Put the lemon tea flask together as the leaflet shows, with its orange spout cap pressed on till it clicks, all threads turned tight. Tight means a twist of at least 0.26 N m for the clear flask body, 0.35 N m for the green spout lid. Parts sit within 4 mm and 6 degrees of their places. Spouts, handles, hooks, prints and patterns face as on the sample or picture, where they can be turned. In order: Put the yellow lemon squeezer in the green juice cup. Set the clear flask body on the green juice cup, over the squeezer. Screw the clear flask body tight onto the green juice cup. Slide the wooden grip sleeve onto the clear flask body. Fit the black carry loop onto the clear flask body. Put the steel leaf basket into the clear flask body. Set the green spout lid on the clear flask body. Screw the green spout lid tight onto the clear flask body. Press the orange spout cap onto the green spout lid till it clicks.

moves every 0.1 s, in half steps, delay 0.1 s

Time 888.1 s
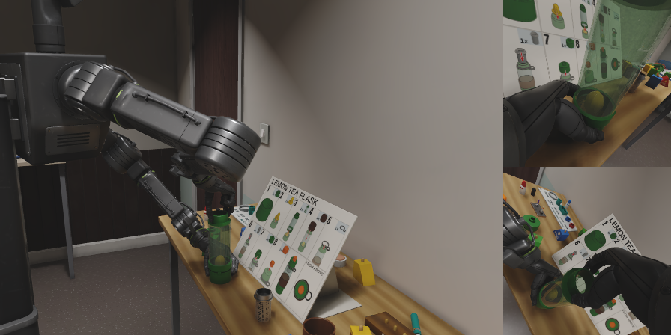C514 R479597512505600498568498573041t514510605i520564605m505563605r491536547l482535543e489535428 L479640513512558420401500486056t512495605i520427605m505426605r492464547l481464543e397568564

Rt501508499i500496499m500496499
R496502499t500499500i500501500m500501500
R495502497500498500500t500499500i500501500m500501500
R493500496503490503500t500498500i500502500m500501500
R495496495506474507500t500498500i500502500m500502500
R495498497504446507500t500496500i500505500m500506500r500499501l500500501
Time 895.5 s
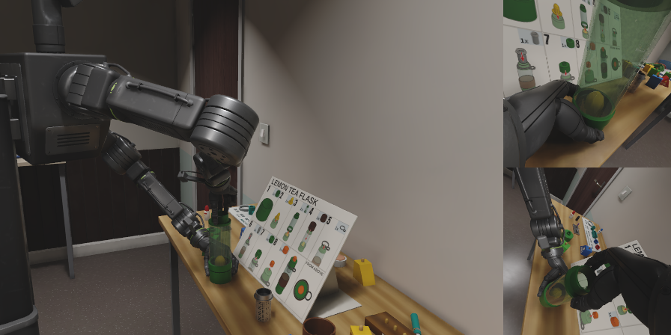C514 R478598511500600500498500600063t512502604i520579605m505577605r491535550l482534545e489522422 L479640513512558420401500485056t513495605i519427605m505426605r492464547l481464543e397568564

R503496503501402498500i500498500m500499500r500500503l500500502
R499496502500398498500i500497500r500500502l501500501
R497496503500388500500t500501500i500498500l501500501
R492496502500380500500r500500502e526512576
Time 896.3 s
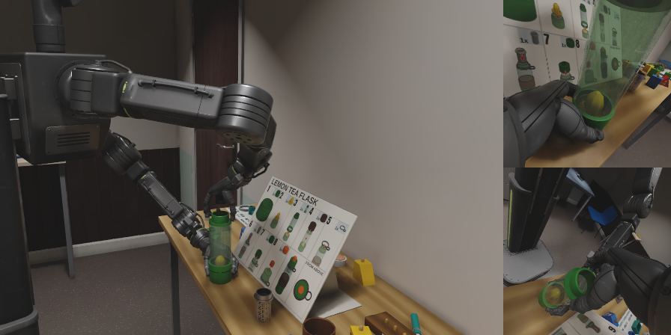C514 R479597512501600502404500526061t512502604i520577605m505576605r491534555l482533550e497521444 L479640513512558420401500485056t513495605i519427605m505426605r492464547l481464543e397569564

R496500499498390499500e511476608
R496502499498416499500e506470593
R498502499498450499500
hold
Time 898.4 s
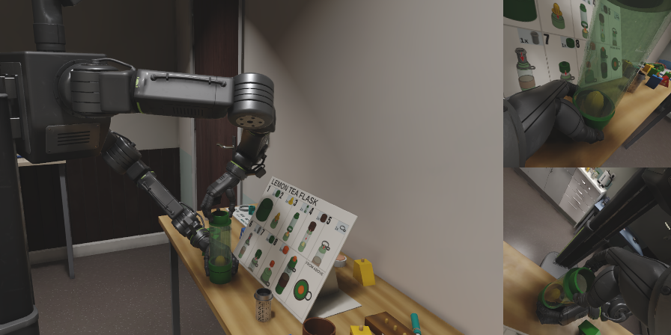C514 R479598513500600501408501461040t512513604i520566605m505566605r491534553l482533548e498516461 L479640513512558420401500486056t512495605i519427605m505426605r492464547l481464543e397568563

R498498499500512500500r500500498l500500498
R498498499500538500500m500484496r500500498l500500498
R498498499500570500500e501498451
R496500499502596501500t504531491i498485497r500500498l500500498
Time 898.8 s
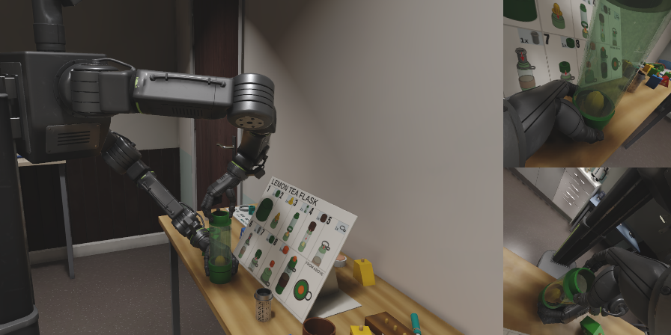C514 R479598513500600501402501479040t511512604i521565605m505566605r492534551l482533546e498516457 L479640513511558420401500486056t512495605i519427605m505426605r492464547l481464543e397568563

R498500499502612501500
R498500499502620501500e488496406
R498500499500624502500t506531491r500501498l500501499
R498500500500624502500e478498407
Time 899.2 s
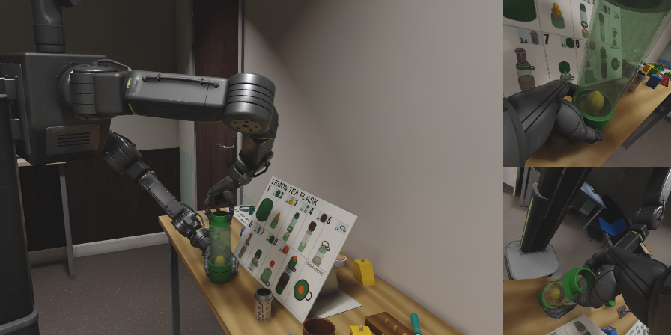C514 R479598512501600501411500546040t510513604i521565605m505566605r492534549l482533544e496515441 L479640513511558420401500486056t512495605i519427605m505426605r492464547l481464543e397568564

R498500500500622502500e473510412
R496500499502614501500e472518426
R496500499502606501500i497484497r500501499l500501499e473524437
R494500499502598501500
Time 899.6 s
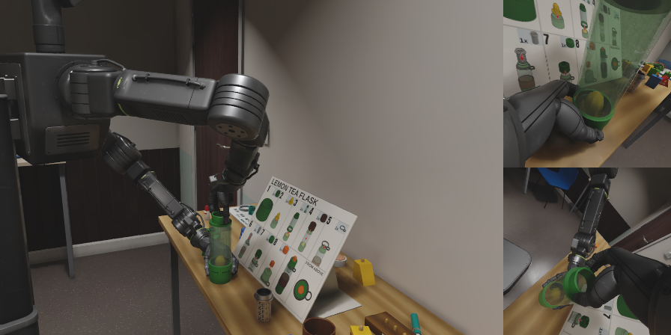C514 R479598512501600500461500592040t512513604i521566605m505566605r492535548l482534544e492517428 L479640512511558420401499486056t512495605i519427605m505426605r492464547l481464543e397568564

R494500501502596501500
R496500501502598500500
R499500502504604499500
R499500502504612499500
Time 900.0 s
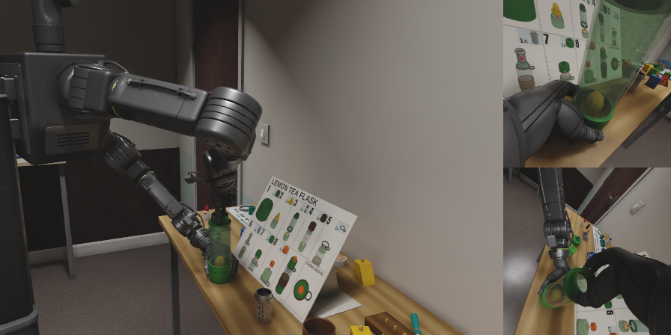C514 R478598512500600500518500598040t512513604i521566605m505566605r492536547l481535543e489523422 L479640512511558420401500486056t512495605i520427605m505426605r492464547l481464543e397568564

R499500502504614499500
R499500502502604500500e515542554
R499500502502584500500
R498498500501552498500
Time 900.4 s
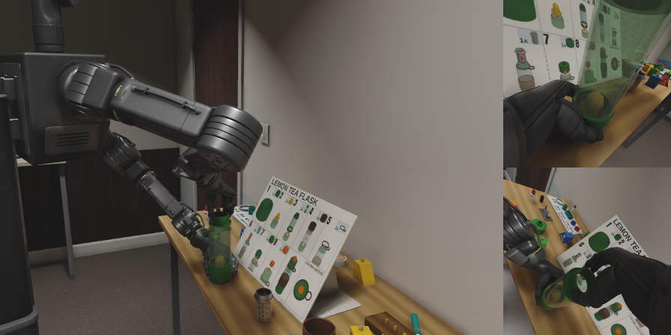C514 R479598513500600501572499570040t512513604i521566605m505566605r492536547l481535543e490531429 L479640513511558420401500486056t512495605i520427605m505426605r492464547l481464543e397568564

hold
hold
Rt507530492m499483495
hold
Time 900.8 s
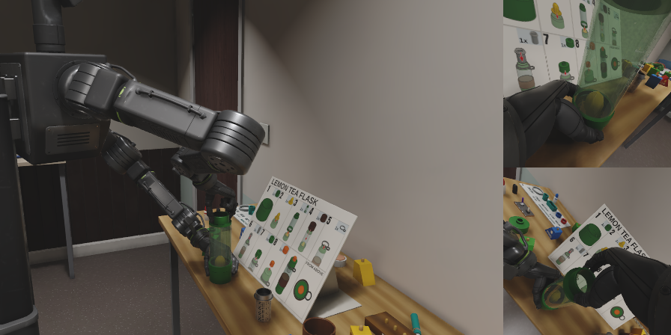C514 R479598512501600501578499562040t511513604i521566605m506566606r492536547l481535543e491532431 L479640512511558420401499486056t512495605i520427605m505426605r492464547l481464543e397568564

Rt505521496i498489498m499489497
Rt501505500i500497500m500497500
R496500501500502500500t499500500i500501500m500501500
Rt500499500i500502500m500502500
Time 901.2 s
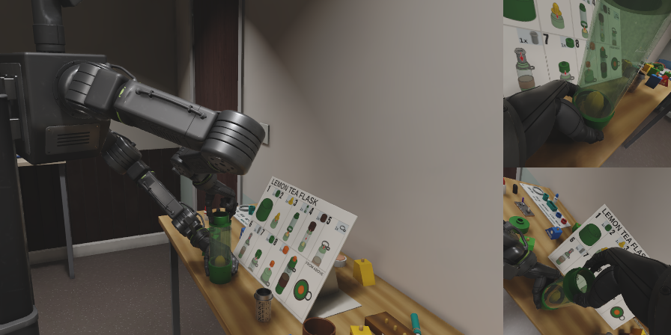C514 R479598513501600501579499562044t510511605i521567606m506567606r492536547l481535543e491532431 L479640513511558420401499486056t512495605i520427605m505426605r492464547l481464543e397568564

R498500500500500500500t500499500i500502500m500502500
R498496500498488500500t501498500i500503500m500502500
R498494500496468501500t501493500i499507500m500506500r500500501l500500501
R496494501498436500500t502491500i499510500m500509500r500499504l501498502
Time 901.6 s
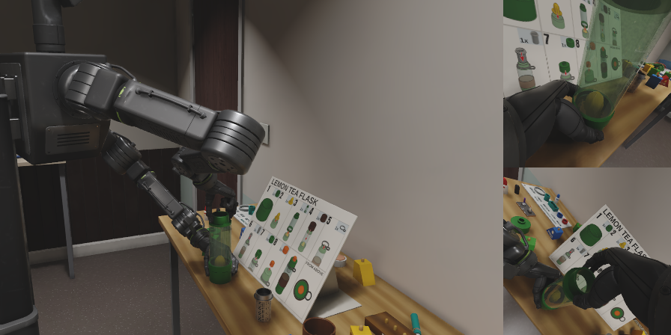C514 R479598513500600500571500570052t511507605i521572606m506572606r492536548l481535543e491531430 L479640513511558420401499486056t512495605i519427605m505426605r492464547l481464543e397568564

R496498499498408500500i499506500m500507500r500499503l501498504e491454453
R495500497500386500500t501497500r500499505l500499503
R498498499500380500500r500499504l500500502
R500496500502386501500r500499504l500501503
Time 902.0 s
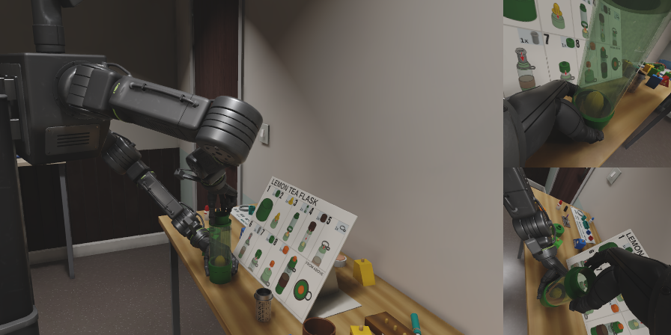C514 R478598512500600498522502598062t512502605i520576606m506577606r492534553l482533547e489524423 L479640513512558420401500485056t512495605i519427605m505426605r492464547l481464543e397568564

R501494504502396501500
R501494504504404501500l500500501e521458538
R501496504502406500500r500500501l500500501
R500496502502400500500l500499501
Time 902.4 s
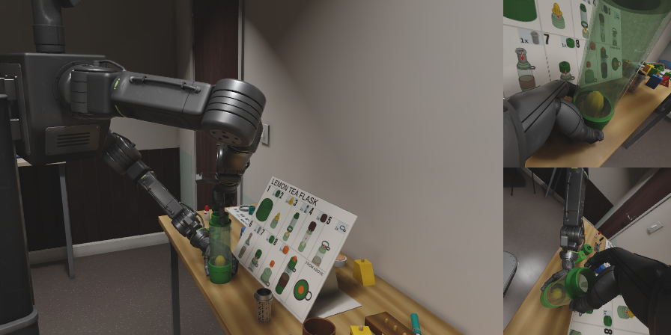C514 R479598512501600499462501593062t512502605i520576606m506577606r492534555l482534549e492517428 L479640513512558420401500485056t512495605i519427605m505426605r492464547l481464543e397568564

R497496503500390502500
R495496503501380504500
R495496503501374504500
R494498501500372502500e520514602
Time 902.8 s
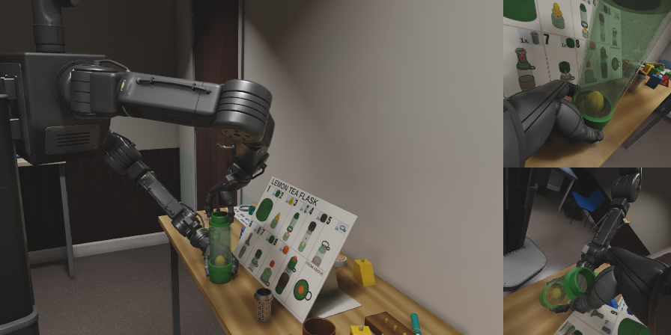C514 R479598512500600500412500547062t512502605i520576606m506577606r492534555l482533550e495520439 L479640513512558420401500485056t512495605i519427605m505426605r492464547l481464543e397568564

R494498501500370500500
R496498501500380500500e512490604
R496502501500398500500e508472601
R498502500500428498500
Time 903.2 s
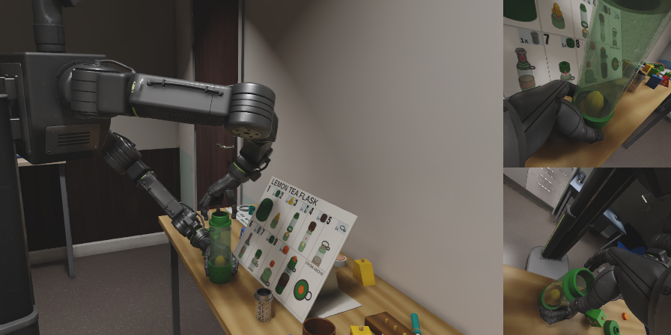C514 R478598513499600501403499477062t512502605i520576606m506577606r492534555l482533550e498519456 L479640513512558420401500485056t512495605i519427605m505426605r492464547l481464543e397569564

Re500478545
R500500498498486499500
hold
hold
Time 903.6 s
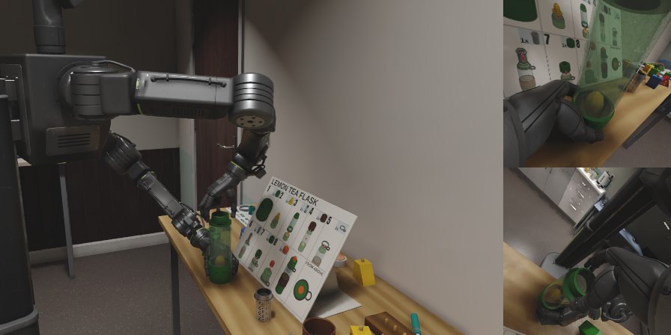C514 R479598513499600500408499461062t512502605i520576606m506577606r492534555l482533550e498516462 L479640513512558420401500485056t512495605i519427605m505426605r492464547l481464543e397569564

hold
R496498501t501504500i500496500m500495500
hold
Rt500504500i500496500
R496498499502502500500t500504500i500496500m500495500
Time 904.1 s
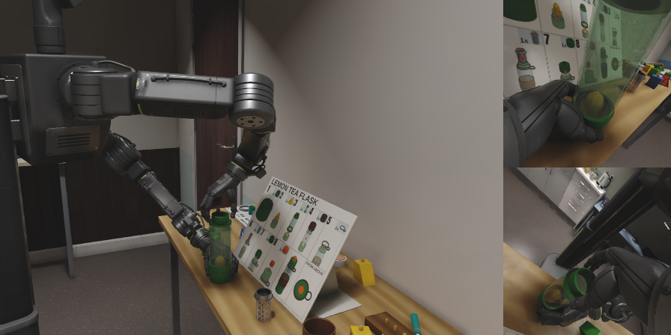C514 R479598513500600500408499461055t513505605i520573606m506573606r492534555l482533550e498516462 L479640513512558420401500485056t512495605i519427605m505426605r492464547l481464543e397569564

Rt500504500i500496500m500495500
Rt500504500i500496500m500494500
R498498500500502498500t500504500i500495500m500494500
Rt500504500i500495500m500494499
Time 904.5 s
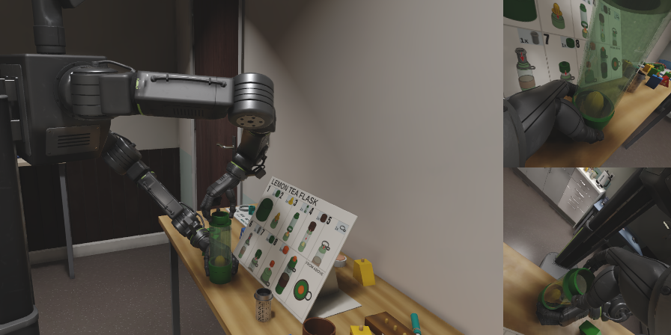C514 R479598513500600500408500462045t513509605i520568606m506567606r492534555l482533550e498516462 L479640513512558420401500485056t512495605i519427605m505426605r492464547l481464543e397569564

Rt500499500i500495500m500499499
Rt500501500i500499500m500498499
Rt501513498i499495499m500493498r500500499l501500499
Rt502525495i499490498m499488497r500500497l501500498
Rt503532492i499486497m499484495
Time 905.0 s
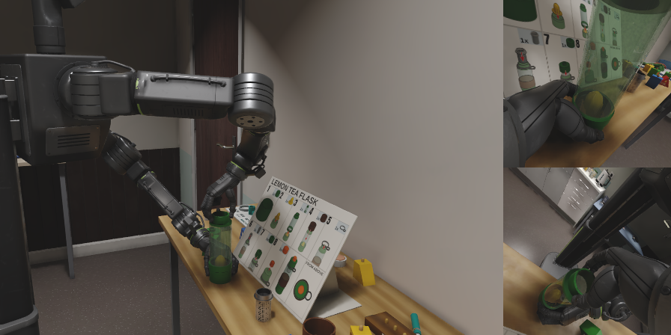C514 R479598513500600500407500462042t512510604i520566605m506565605r492534555l482533549e498516462 L479640513512558420401499485056t512495605i519427605m505426605r492464547l481464543e397569564

Rt503529493i499485497l501500498
R496498501500498500500t503530492i498484497m500482495r500500498l500500498
R496498499500496500500r500500498
Rr500500498l500500498
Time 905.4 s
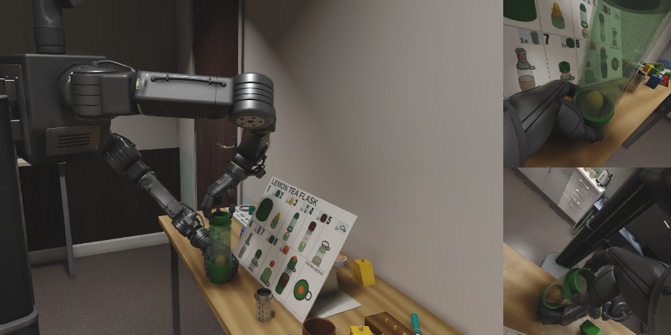C514 R479598513500600500408500461040t513512604i520565605m505565605r492534552l482533546e498516462 L479640513511558420401500486056t512495605i519427605m505426605r492464547l481464543e397569564

R498498500500504500500
R498498500500532500500t502531492r500500498l500501498
R498500500500566500500e500500457
R498500499500598500500 Le503496493
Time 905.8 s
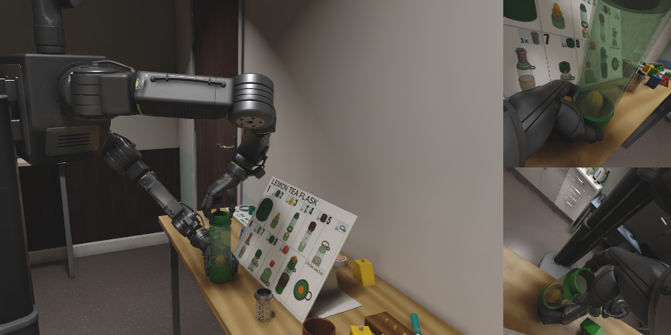C514 R479598513500600500403500476040t510512604i520564605m505565606r492533550l482534544e498516458 L479640513511558420401500486056t512495605i519427605m505426605r492464547l481464543e397568564

R497500497500616500500t506531492r500501498l500501499
R497500497500628500500e489498402
R498500500502632500500e481500395
R498500500502632500500e476502399
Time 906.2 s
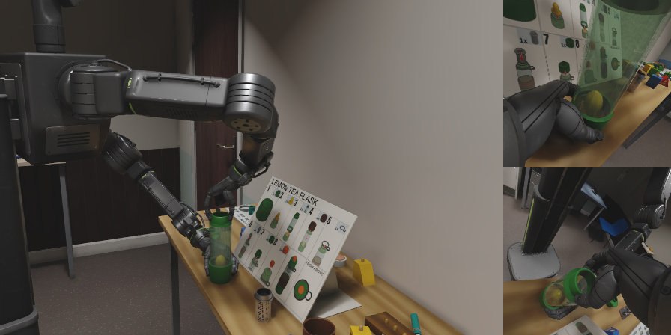C514 R479598512501600499412501547040t510512604i520564605m505565606r492534548l482535543e496516442 L479640512511558420401499486056t512495605i519427605m505426605r492464547l481464543e397568564

R498502499502630500500t507531492r499501499l500501499e472510408
R496500499502622500500e471518421
R494500499502612500500e470534435
R494500501502600500500t508531492r500501499
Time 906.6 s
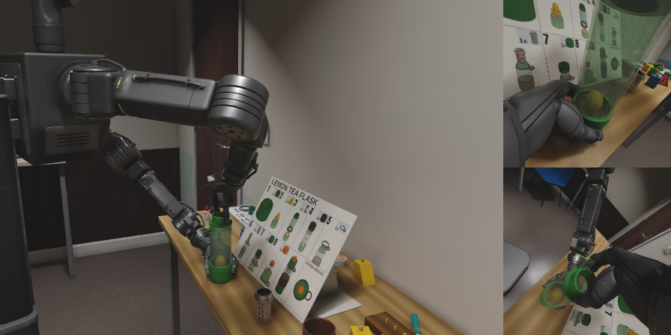C514 R478598512500600499466502594040t511512604i520564605m505565606r491535547l482536543e492518427 L479640512511558420401499486056t512495605i520427605m505426605r492464547l481464543e397568564

R496502501502596500500
R498502500502602500500
R498500500501610498500
R500500502501622498500
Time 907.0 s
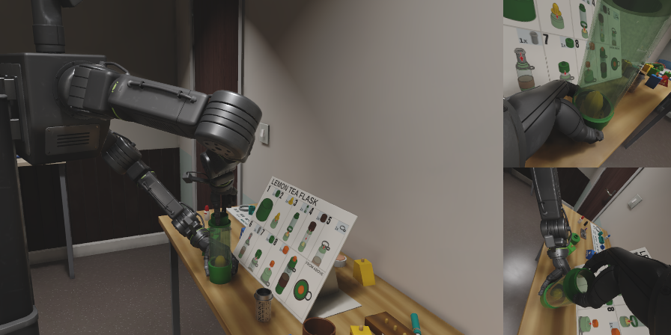C514 R478599512499600498525502597040t512511605i520564605m505565605r492536547l482536542e489525423 L479640512511558420401500486056t512495605i520427605m505426605r492464547l481464543e397568564

R500500502503624497500e513550554
R499500502503602497500
R498500500501574496500
R494500501500554498500t509532492e514516552
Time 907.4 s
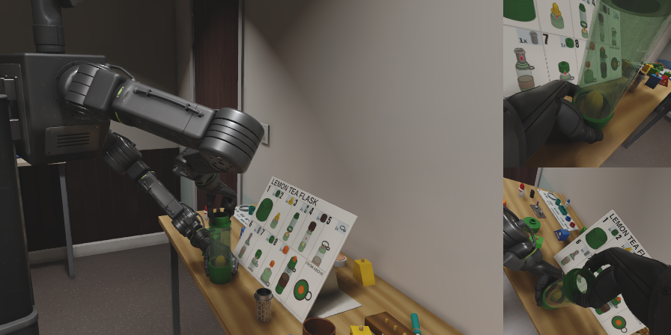C514 R479599513500600500579500562040t509512604i521564605m506565606r492536547l482536542e491532431 L479640512511558420401499486055t511495605i520427605m505426605r492464547l481464543e397568564

R494500501498542499500e528478565
R498500499498528499500t512532491e526464558
hold
Rt515532491
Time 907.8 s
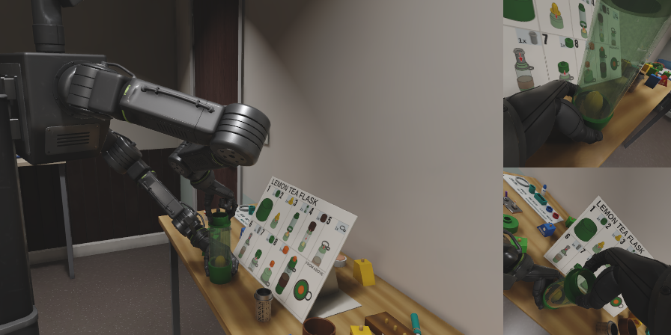C514 R479599513500600500587500550040t507512604i521563605m507565606r492536547l482536542e494529440 L479640512510558419401499487055t511494605i520427605m505426605r492464547l481464543e397568564

R498500499500504500500
Rt517532491 Lt504470495i499516499
hold
Rt513523496i497490498m498487497
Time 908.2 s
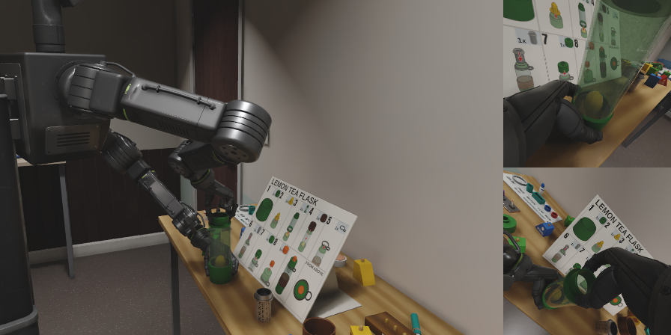C514 R479599513500600500587500550040t509511604i521563605m507565606r492536547l482536542e494528440 L479640512510559420401499487055t511494605i521427605m505426605r492464547l481464543e397568564

Rt503507500i499497500m499496500
Rt498500500i500501500m500501500 Lt505470495m499516497
R498500499t499499500i500501500m500501500
R497498497500500500500t501499500i500502500m500502500
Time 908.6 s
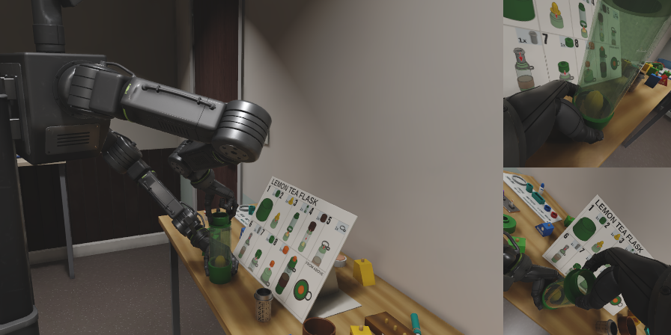C514 R479599513500600500587500549044t505509604i521565605m507567606r492536547l482536542e494529440 L479640512511559420401499486055t513495605i521427605m505426605r492464547l481464543e397568564

R497496497500490500500t502498500i500503500m500502500
R497494497501474498500t503494500i500506500m500506500r500500501l500500501
R495494497501452498500t504491500i499512500m499511499r500499503l500499503e492476459
R496496499500432500500t504493500i499509500r500498506
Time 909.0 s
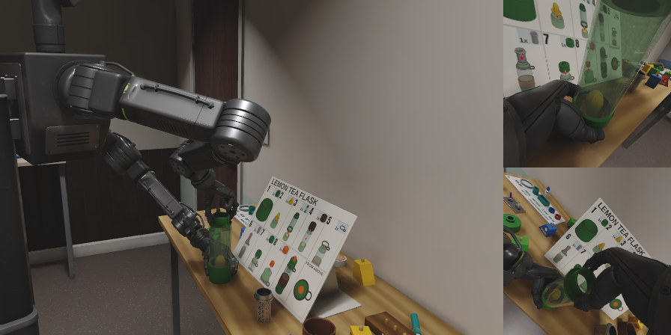C514 R479598512501600500580499560055t508505604i521572606m507573606r492536548l481535543e493527436 L479640513511559420401500486055t514495605i521427605m505427605r492464547l481464543e397568564

R496498499500416500500t504497500m499504499r500500504l501498505
R498498499500406500500r500500502l500499503
R498498499500402500500t502501500r500500502
R498498500500406500500l500500501
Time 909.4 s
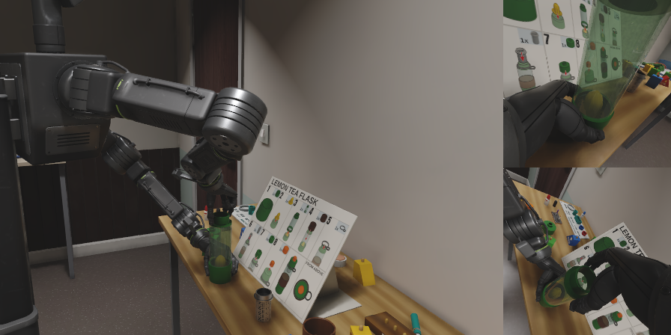C514 R478598512501600499538500593063t512502604i520577606m506577605r492535552l482534548e491521426 L479640513512558420401500485055t514495605i520427605m504427605r492464547l481464543e397568564

R499500502502418500500l500500501e497478488
R499500502502436500500r500500502
R499500502502462500500l500500501
R498498500502482500500
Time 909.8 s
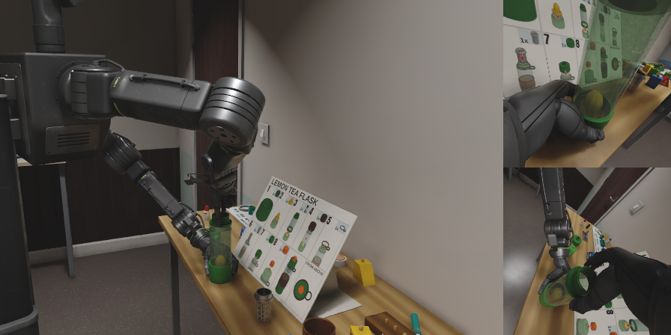C514 R479599512501600501497499600062t512502604i520577606m506577605r492534554l481534549e491517425 L479640513512558420401500485055t514495605i520427605m504427605r492464547l481464543e397568564

Rr500500501l501499501
Rl501499501
Lt501469495i498516499m501515498
Rt500505500i500498499m500496500
R499500504t500506500i500496499m500495500
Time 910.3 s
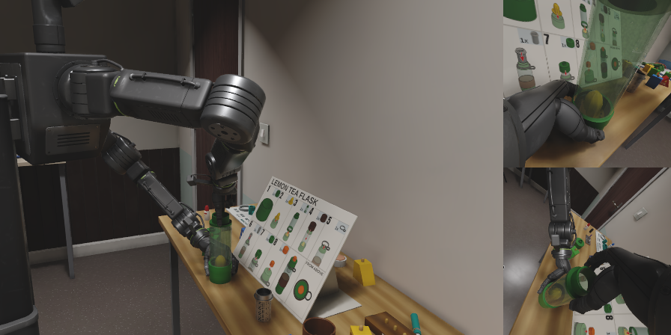C514 R479598512501600501495499600062t512502604i520577606m506577605r492534555l482533550e491517425 L479640513512558420401500485055t513495605i520427605m505426605r492464547l481464543e397568564

R499498506t500506500i500495500m500495500
R497498507t500506500i500494500m500495500
Rt500505500i500493500m500495500
Rt500505500m500495500
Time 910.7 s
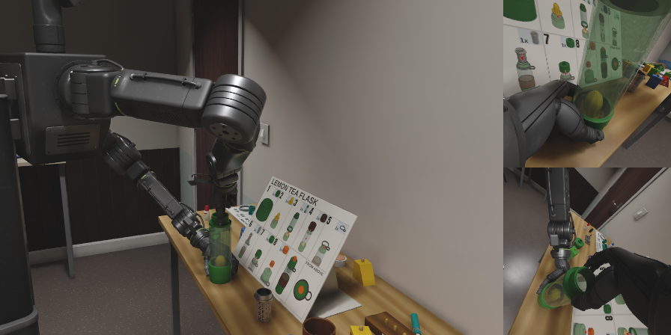C514 R479598513501600501495499600049t513509604i520570605m506571605r492534555l482533550e491517426 L479640513512558420401500485055t513495605i520427605m505426605r492464547l481464543e397568564

Rt500504500i500495500m500495500
Rt500499500i499500500m500495500
Rt500506500i499497500m500498500
Rt501518497i499492499m499493498r500500498l500500498
Rt502530493i499486498m499489497
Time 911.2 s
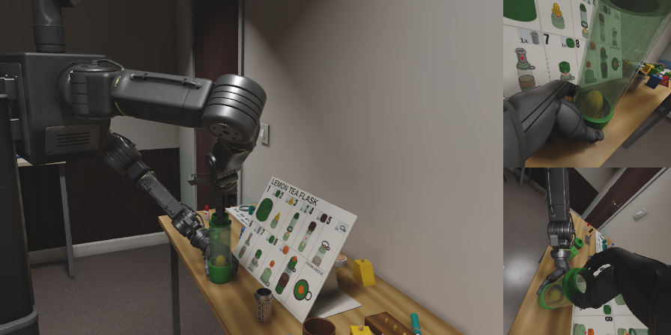C514 R479598513501600501495499600043t512512604i520567605m505567605r492534555l482533550e491517426 L479640513512558420401500485055t513495605i520427605m505426605r492464547l481464543e397568564

Rt503530492i499485498m499486496r500500498l501500498
Rt503530492i499483497m500485496r500500498l501500498
Ri498483497r500500498
R498500500500506500500m500485496r500500498l500500498
R496500501498528500500r500500498l500500498
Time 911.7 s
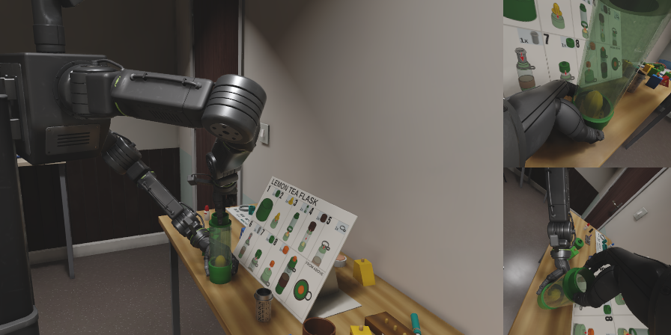C514 R479598513501600501495499600040t512513604i520566605m505566605r492534552l483533547e491517426 L479640513512558420401500485055t513495605i520427605m505426605r492464547l481464543e397568564

R496500499498554500500
R498500499500584500500r500500498l500500498
R500500500502604500500
R500500502502618500500t512530492r500500498l500501499
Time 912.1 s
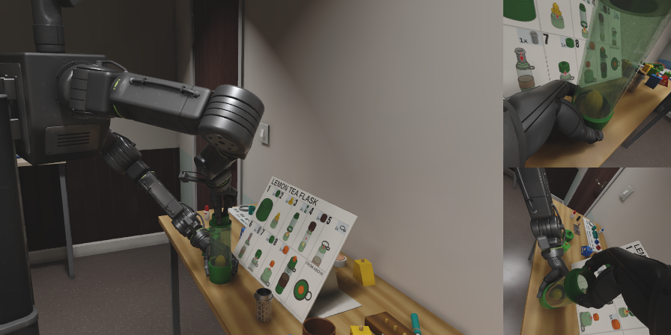C514 R478598513500600500535500593039t502514603i521564605m506567605r492534550l482533544e490523425 L479640512511558420401499486055t511494605i520427605m505426605r492464547l481464543e397568564

R500500502501616498500t517530492m498484496r500501498l500501499
R500500500501586498500t522530492
R498498500500492500500t527531492i496489498m497483495l500501499 L498498500500500500500t506470495
Rt531531492r499501499 Lm499517496
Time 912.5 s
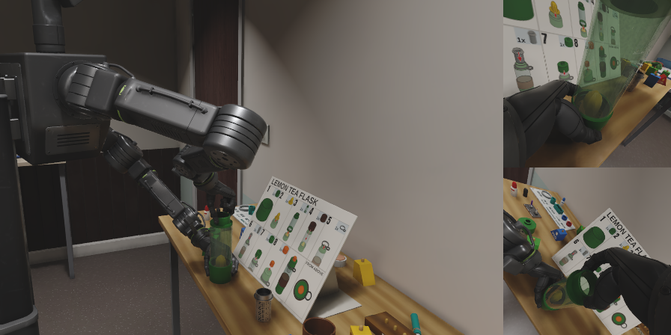C514 R478599514500600501572499569037t496515602i522561605m508567605r492535548l482534543e491530431 L479640513508559419401498488055t509493604i520427606m507425606r492464547l481464543e398567564

hold
Rt526532490i496487497l500501500 Lt509471495
hold
Rt519528493i496488497m497485496 Lt509475497i498514499m498516497
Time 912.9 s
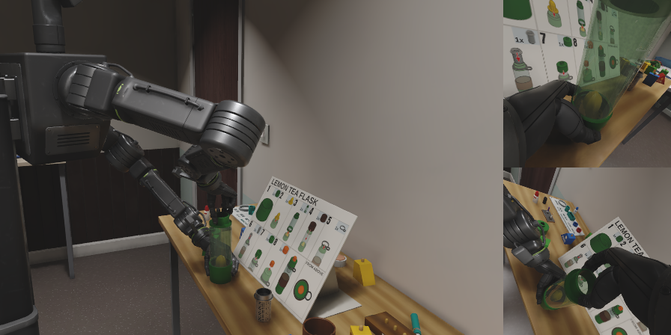C514 R478598513500600501560500580039t503513604i521564605m507567605r491535547l482535543e491528428 L479640512507559419401498489055t508493604i520427606m507425606r492464547l481464543e399566564

Rt509512499i498495499m498494499 Lt504490500i499506500m499507499
Rt500499500i501500500m501500500l500499500 Lt499500500i500499500m500499500
R498500499500508500500i500501500m501501500 L498500499501496496500t500501500i500499500
Rt502499500i500502500m500502500 Lt500501500i500498500m500498500
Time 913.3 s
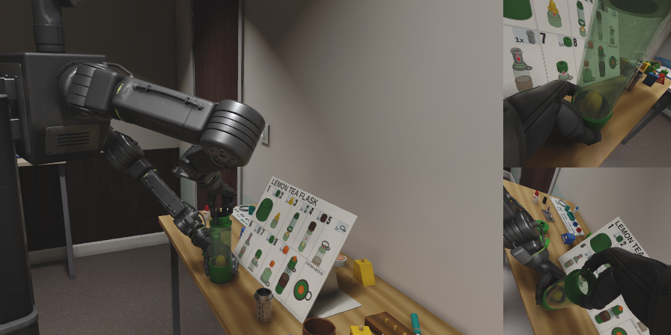C514 R478598513499600501562500578042t501511603i522564605m508568605r491535547l481534543e491528428 L479640512508559419401499489059t508496604i520425606m507423606r492464547l481464543e399567564

Rt502499500i499503500m500503500 Lt500501500i500498500m500498500
R498496500t503496500i500505500m499505500 L497498503t500504500i500496500m500496500
R500478498t507490500i499511500m499509500r500498502l501499502 L497482513t503512500i500492500m499491499r500500501l500500502
R503458493500504500500t508487501i499514500m499514500r500499505l501499504 L494462528498498500500t504510500i500490499m499493499r500503503l500501503
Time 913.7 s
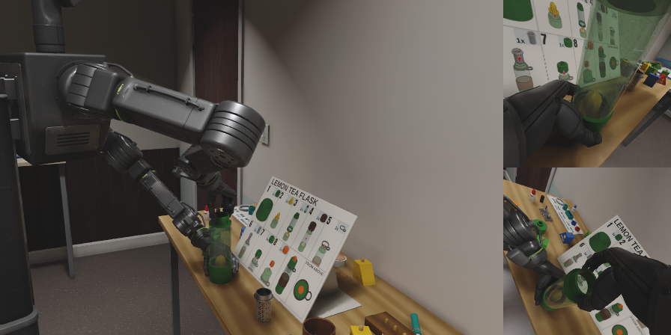C514 R479598513499600501563500578051t504507603i522570605m507573605r491535547l481534543e491528428 L479639513510559420401500488068t508500604i520420606m507419606r492464548l481464543e398567565

R518466473500520500500t507485501i499516500m499516500r500499504 L493446541t504506500i500494500m499497499r500502506l501502505
R539490448502538501500t505488500i499510500m499512500 L493438547t502500500i500499500l500501503
R561520420503556503500i499506500r500500502l500500501e473484447 L492428545502498501500l501502503
R572536405505566505500t502498500m499501500l500500501 L491416539507496503500r500500502l501501503
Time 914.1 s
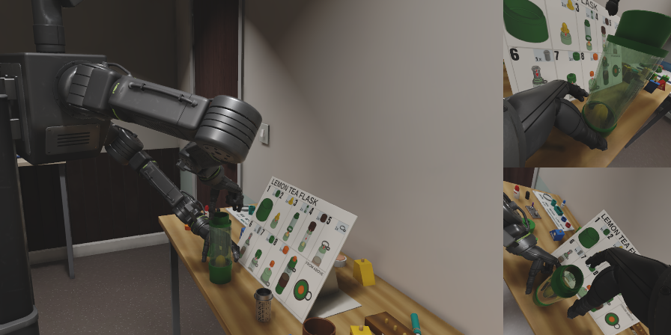C514 R485595506498600502577500564081t512492604i520586605m506589605r491534552l482533547e488524421 L478629520510559420401499487078t512506604i520415606m506416605r492466553l482466547e396561577

R577542400505572503500m499498500l500500501 L471414542515492503500r500500502
R577542400505574503500r500500502l500500501 L447420554521490503500
R577540400504574501500m500499500l500500501 L422442568526488504500t501500500l500500501
R577536400506572501500l501500501 L408466579526488504500e426448579
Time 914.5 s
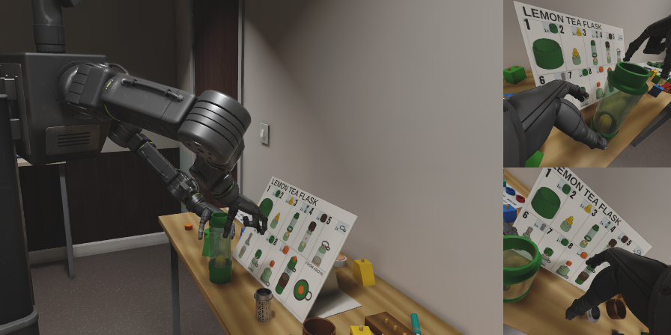C514 R499603488497600506597501526081t513492604i520585606m505587605r491534554l481533548e483522413 L471616529514568428402499480077t512506604i520416606m506416605r492466555l483467550e388550593

R576534398506572499500r500500502l501500501 L401486585524488505500e419458566
R578534397506572499500l501500501 L401494585522488507500e415462557
R578534397506574499500l500500501 L403498585522488507500e413464549
R578534397506574499500 L404500582522490507500e415464541
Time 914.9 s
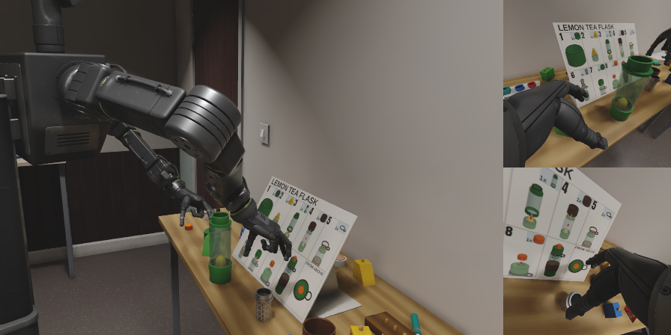C514 R513609470501599511598501482081t513492604i520585606m505587605r491534556l482533549e480521409 L455614545517578440404499472077t513506604i520416606m506416605r492466555l482467550e373543604

R579534399505572497500 L411500577520490506500e421464533
R577532400505572497500 L420500568518492506500e430468525
R571534407505570495500 L433500557514492507500
R563536419503566495500 L446502548512494505500
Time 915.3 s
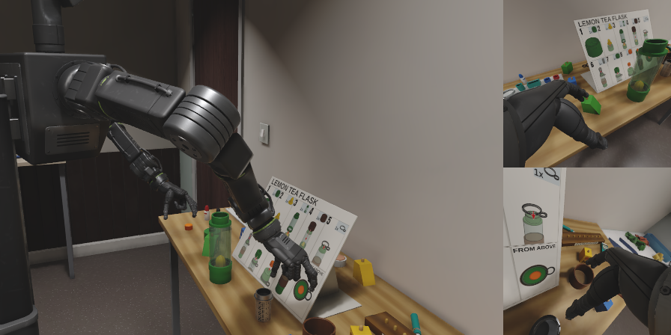C514 R527615453508599513582501442081t513492604i520585606m505587605r491534556l482533550e480522409 L441614558517585450406499466077t513506604i520416606m506416605r492466555l482467550e360537609

R549540439503556495500 L464500529
R535542457501548498500 L481502515504500501500
R519538475501536498500 L493500504502500501500
R509534486500526498500
